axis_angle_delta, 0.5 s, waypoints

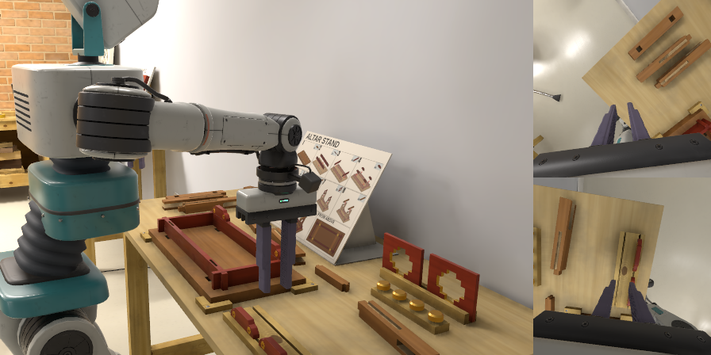R 239 -456 113, 0 1 -100, -99 11 0, 30. L 310 420 157, 0 0 -100, 76 -64 0, 25. Base. Camera -246 -1159 494, 54 81 -22, 84 -55 1

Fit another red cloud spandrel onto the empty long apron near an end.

right position: -4.2 -6.6 -2.6; rotation: -0.89 0.46 -0.02 0.3
base: 0.0 0.0 0.0
